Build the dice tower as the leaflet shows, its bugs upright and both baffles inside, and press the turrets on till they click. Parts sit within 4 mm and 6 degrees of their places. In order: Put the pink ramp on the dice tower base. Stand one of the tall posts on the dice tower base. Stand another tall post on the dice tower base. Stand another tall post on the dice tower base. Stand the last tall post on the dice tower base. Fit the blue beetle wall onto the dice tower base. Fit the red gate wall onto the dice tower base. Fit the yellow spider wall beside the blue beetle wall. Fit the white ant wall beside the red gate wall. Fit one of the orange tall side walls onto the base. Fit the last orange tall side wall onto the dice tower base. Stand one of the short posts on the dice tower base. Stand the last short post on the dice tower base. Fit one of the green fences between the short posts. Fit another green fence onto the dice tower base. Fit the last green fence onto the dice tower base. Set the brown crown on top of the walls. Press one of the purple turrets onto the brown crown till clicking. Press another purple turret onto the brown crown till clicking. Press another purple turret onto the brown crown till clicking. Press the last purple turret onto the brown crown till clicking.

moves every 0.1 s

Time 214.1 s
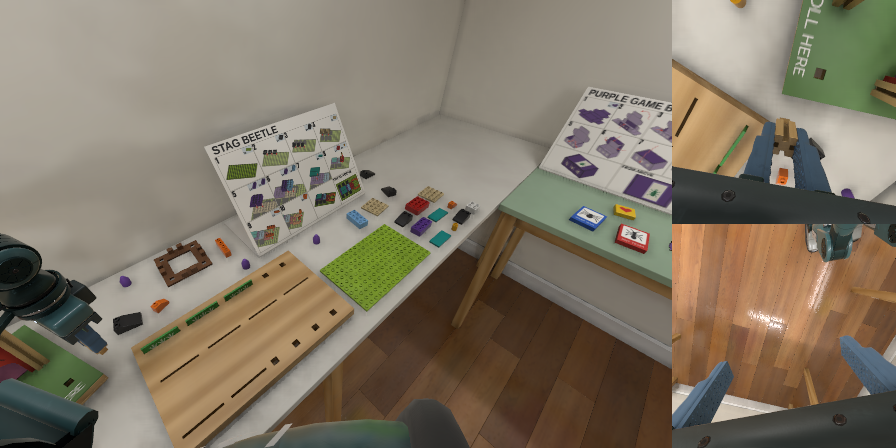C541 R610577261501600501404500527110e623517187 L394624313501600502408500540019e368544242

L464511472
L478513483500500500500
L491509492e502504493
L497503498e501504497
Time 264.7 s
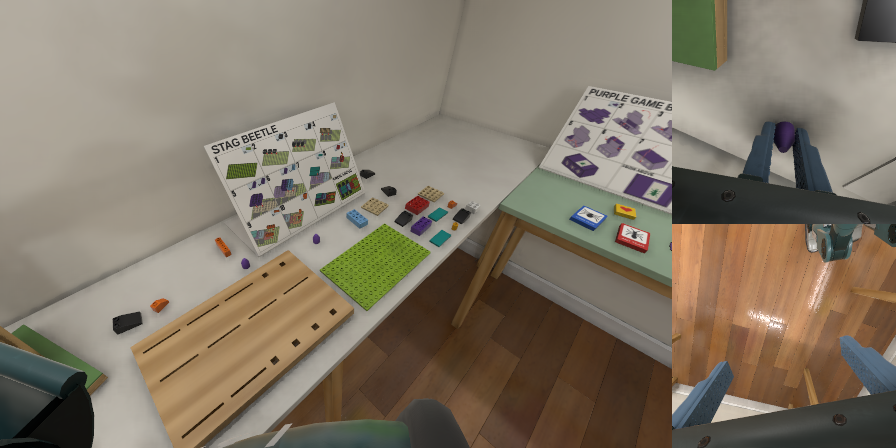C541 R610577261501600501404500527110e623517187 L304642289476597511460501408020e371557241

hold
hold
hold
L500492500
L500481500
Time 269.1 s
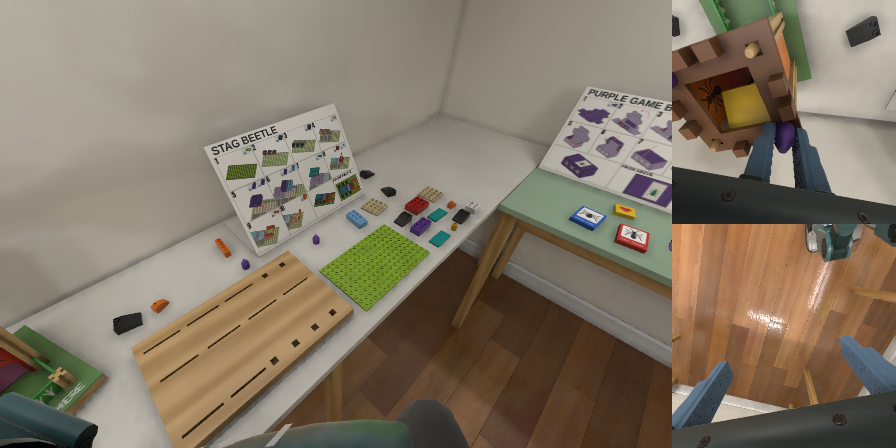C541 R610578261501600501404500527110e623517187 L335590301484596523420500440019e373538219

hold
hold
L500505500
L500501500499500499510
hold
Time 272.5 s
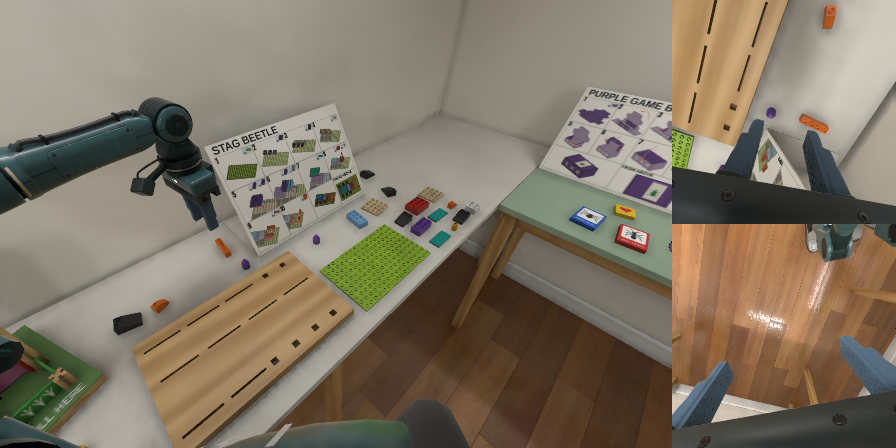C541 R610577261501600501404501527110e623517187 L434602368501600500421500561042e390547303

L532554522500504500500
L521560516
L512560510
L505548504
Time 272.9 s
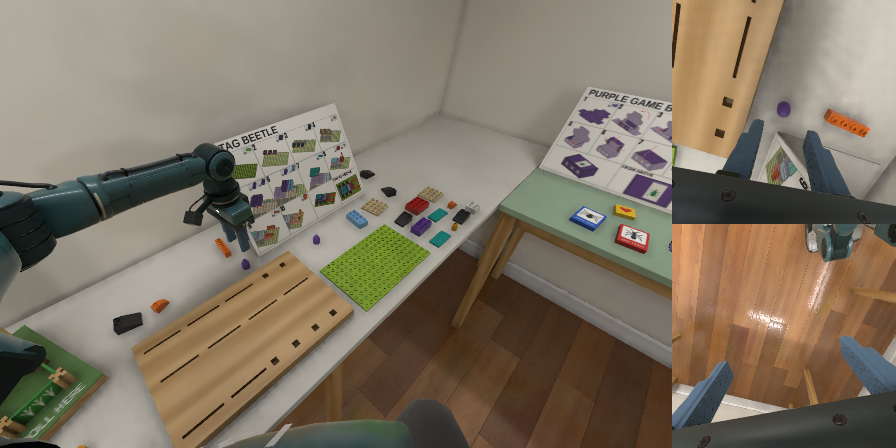C541 R610577261501600501404500527110e623517187 L442626374501600500422501563042e402557311

L501532501
L498516500
hold
hold
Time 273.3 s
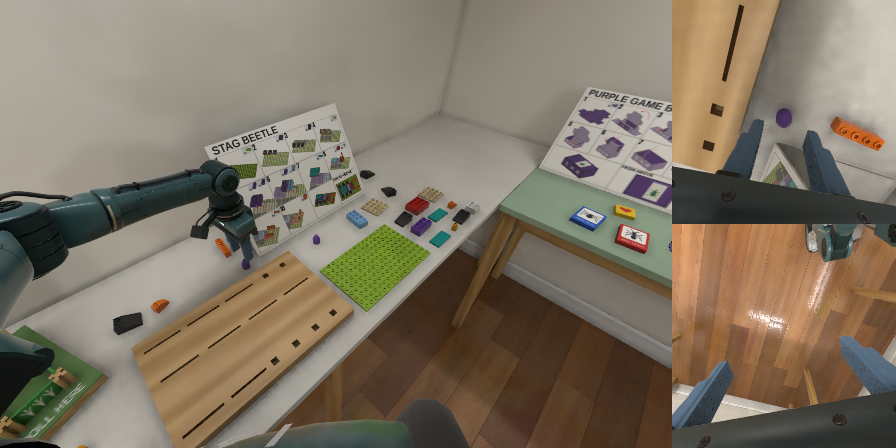C541 R610577261501600501404500527110e623517187 L442632374501600501422501562042e404561311

hold
L500515500500500500491e504503502
L500529500
L500530500
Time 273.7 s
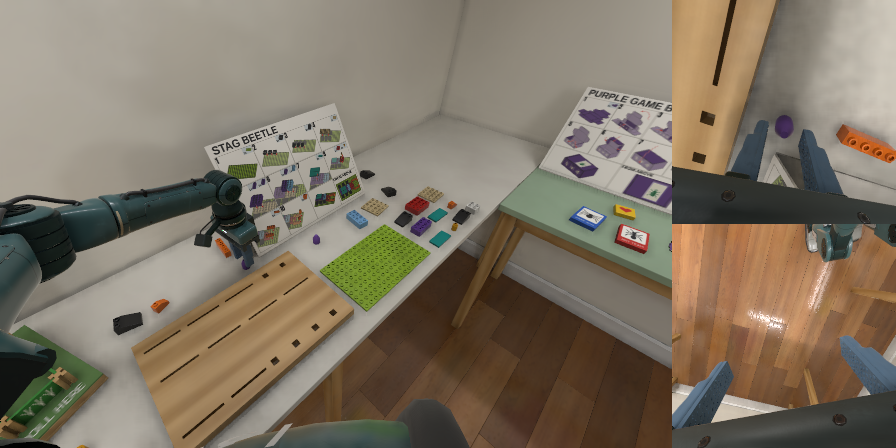C541 R610577261501600501404500527110e623517187 L442638374501600501422501562033e405562311

L499519500
L500509500
L500503500
hold
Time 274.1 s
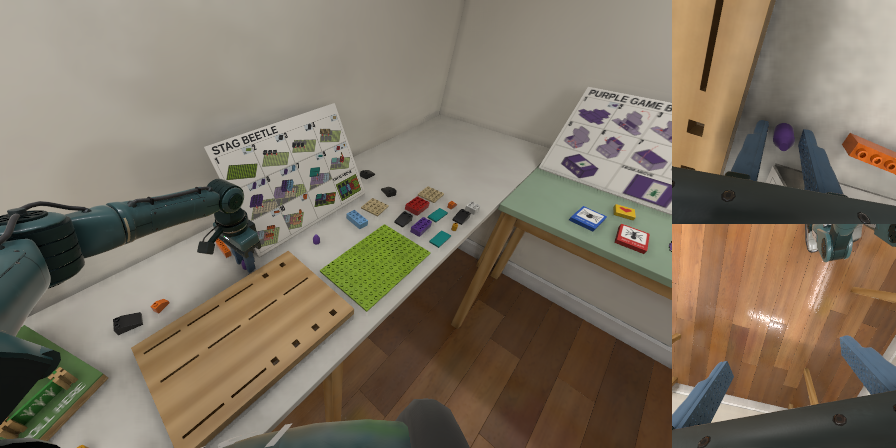C541 R610577261501600501404500527110e623517187 L442643374501600501422501562033e407564311

L500500500500500500467
hold
L500500500
hold
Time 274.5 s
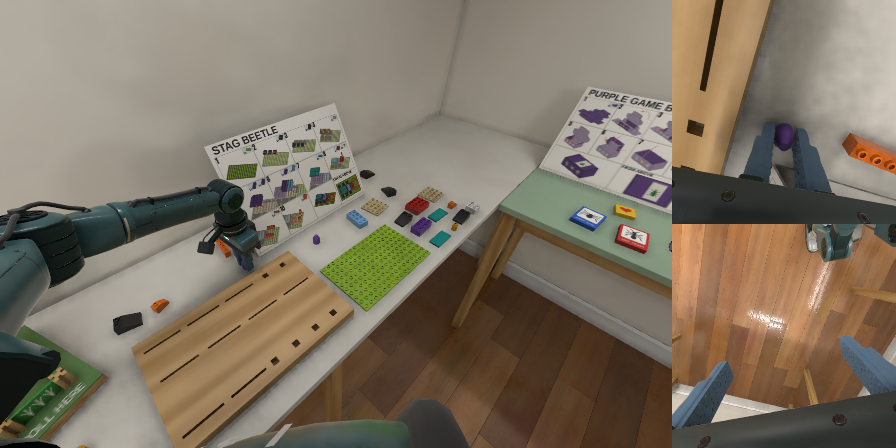C541 R610577261501600501404500527110e623517187 L442643374501600501422501562020e407564311

hold
hold
L500490500
L500477500
L499458500
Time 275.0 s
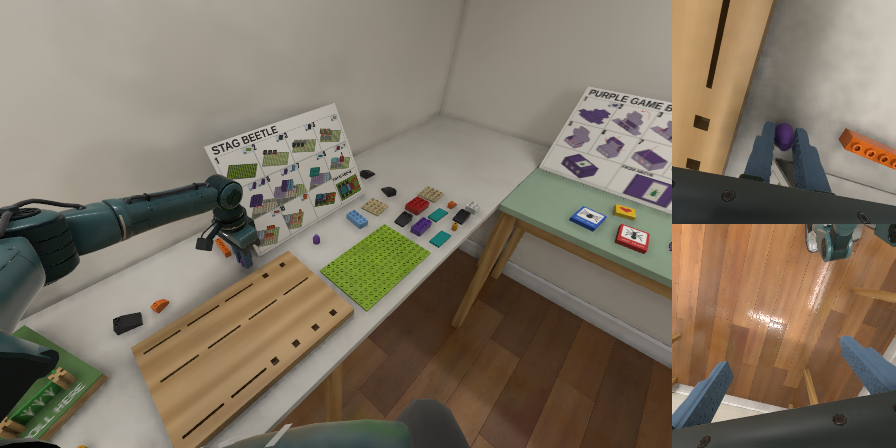C541 R610577261501600501404500527110e623517187 L442639374501600501422500562019e405563311

L498444498
L492436496500501500500e481472495
L486436492499503500500
L476440486499504500500
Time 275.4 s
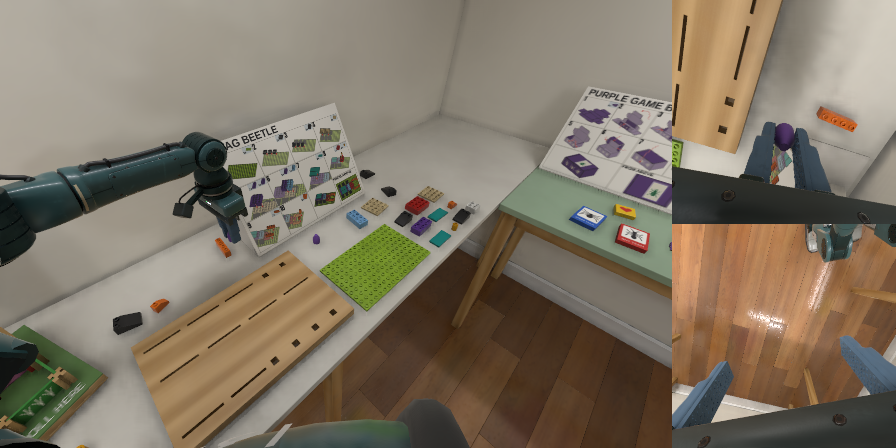C541 R610577261501600501404500527110e623517187 L440617373501600502423500563019e398552309

L466446480499505500500
L455458475500505500500
L449469471499506500500
L444480468499506500500
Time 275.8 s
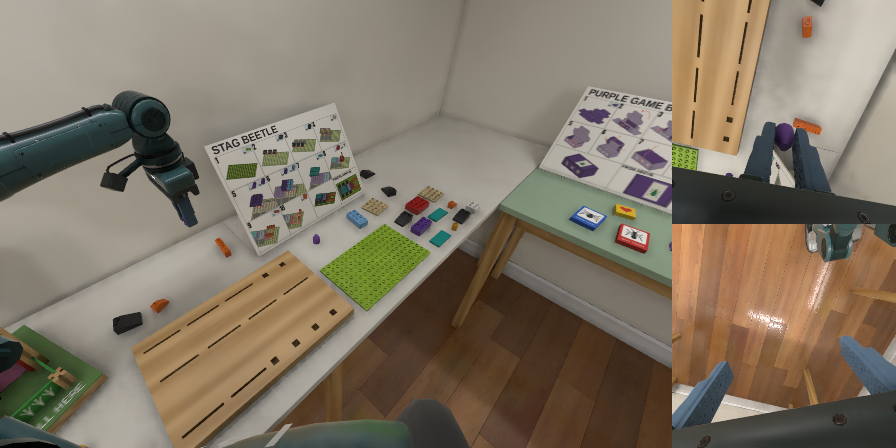C541 R610577261501600501404500527110e623517187 L425597364501600502427499569019e384545296

L442485468499506500500
L440488467499506500500
L441489467500506500500
L442489466500506500500
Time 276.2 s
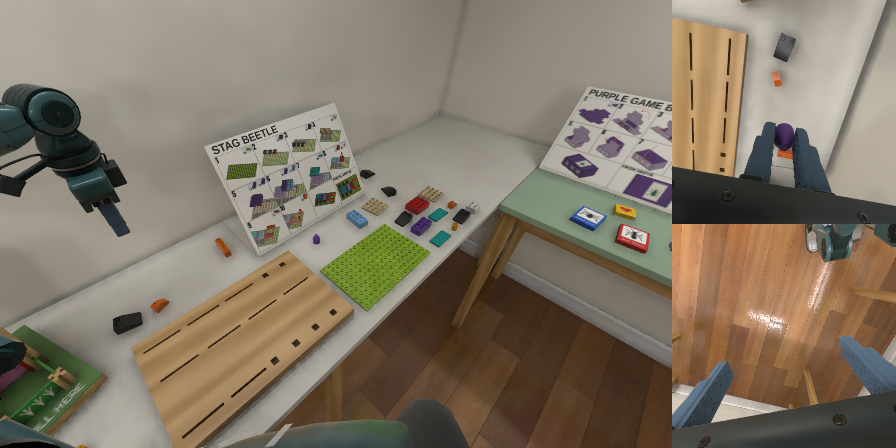C541 R610577261501600501404500527110e623517187 L397590349501600501435500576019e373540277

L442488466500506500500
L442487467500505500500
L441487467499503500500
L442488467499502501500e496494466
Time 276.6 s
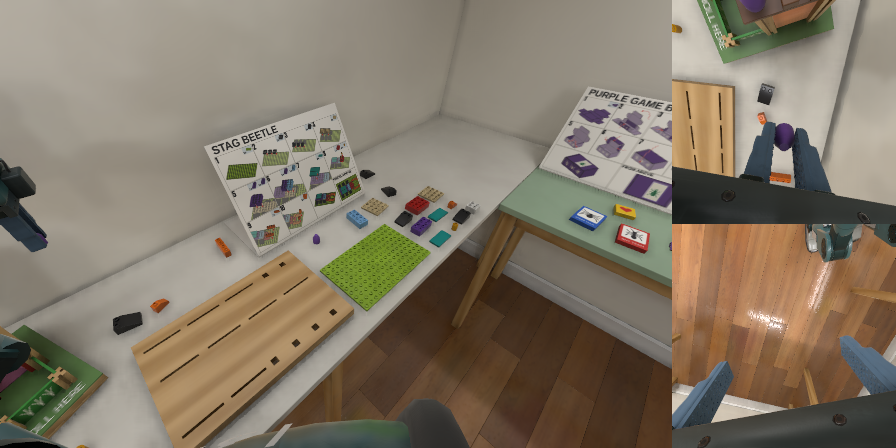C541 R610577261501600501404500527110e623517187 L373585335501600501440500580019e369535259

L442489467e498496469
L443494467e499497473
L447499469500500500500e500497479
L461507478e500499487
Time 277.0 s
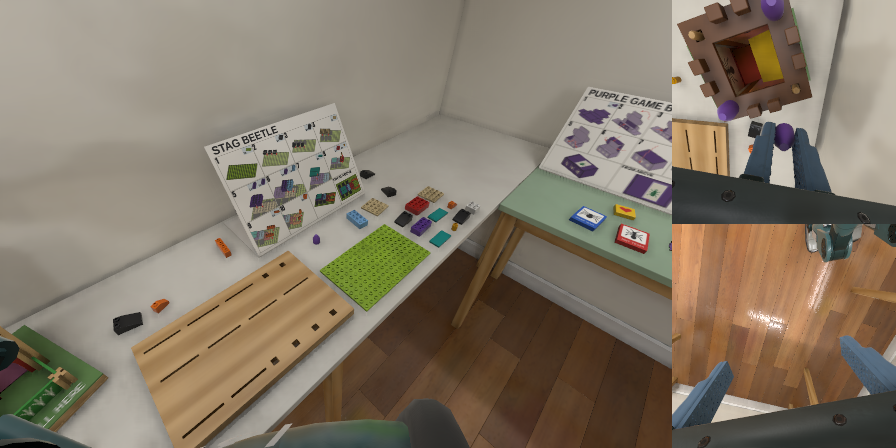C541 R610577261501600501404500527110e623517187 L350582321501600501441500581019e368533248

L478512488
L491510495
hold
hold
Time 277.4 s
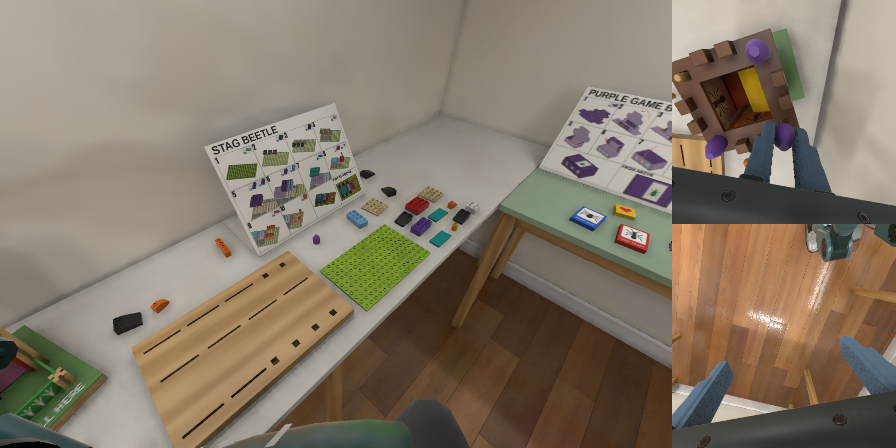C541 R610577261501600501404500527110e623517187 L344586318501600501441499581019e368533246

hold
hold
L501502501
L501505501
L501508501
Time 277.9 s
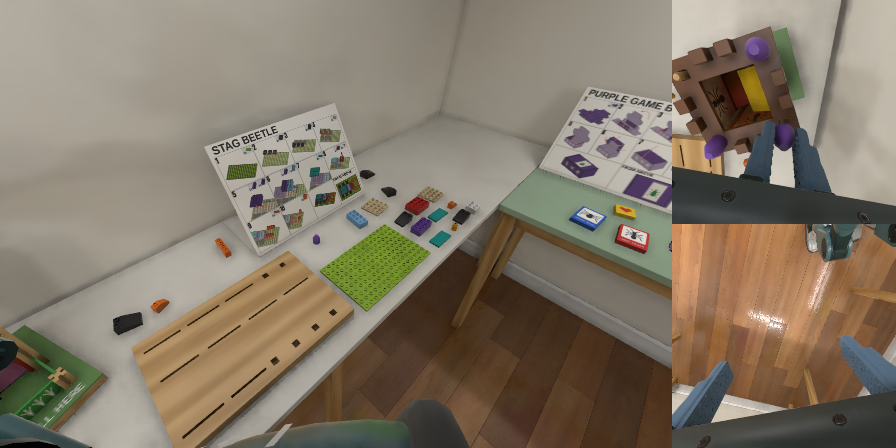C541 R610577261501600501404500527110e623517187 L344586318501600501441499581019e368534246

L500509500
L500506500
hold
hold
